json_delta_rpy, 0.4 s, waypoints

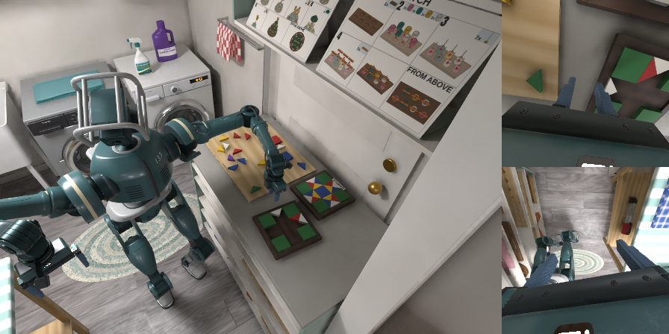R 307 -369 314, 0 0 -100, 0 -100 0, 110. L 401 405 66, 0 0 -100, 96 -30 0, 37. Base. Camera 912 -261 1099, -49 50 -72, 71 70 0

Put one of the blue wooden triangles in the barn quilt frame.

{"right": {"position": {"x": 0.0, "y": -0.1, "z": 0.0}}, "left": {"position": {"x": -113.3, "y": 96.6, "z": -0.5}, "rotation": {"roll": -0.1, "pitch": 0.4, "yaw": 2.1}}, "base": {"forward": -0.1, "left": 0.0, "turn_left": 0.0}}
